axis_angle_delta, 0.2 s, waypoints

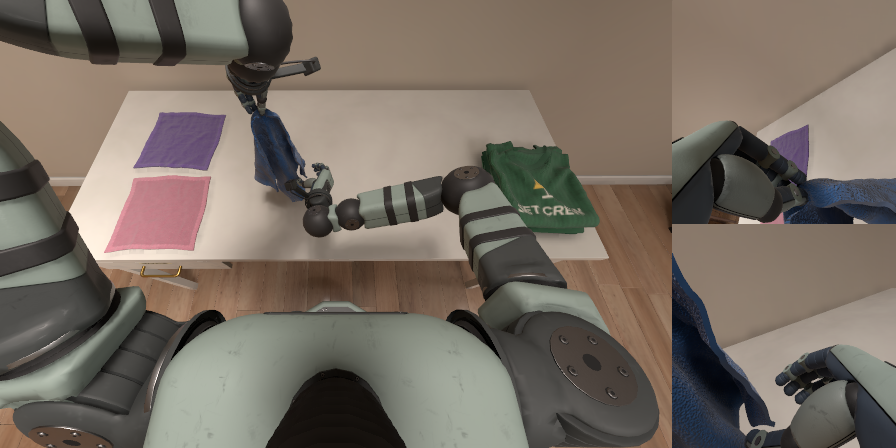R 514 79 990, 62 61 -50, 70 -72 -1, 46, tips 13 11 104, 17 69 105, 4 69 105, -10 69 102. L 531 154 1197, 8 6 -100, -84 -53 -9, 0, tips 10 -29 105, 18 -40 105, 2 -42 107, -10 -38 102. Base. Head 0 66. Camera 114 1 1546, 41 0 -91, 0 -100 0

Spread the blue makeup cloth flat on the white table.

right position: 1.4 1.0 -0.9; rotation: 0.03 -0.33 0.94 0.1; gripper: 4.6; thumb: 0.0 0.0 0.0; index: 0.0 -0.1 0.1; middle: 0.0 0.0 0.0; ring: 0.0 0.0 0.0
left position: 0.0 0.0 0.0; thumb: 0.8 -3.5 -1.9; index: -0.3 2.0 -1.1; middle: 0.3 1.4 -0.8; ring: 0.0 0.0 0.0
base: 0.0 0.0 0.0
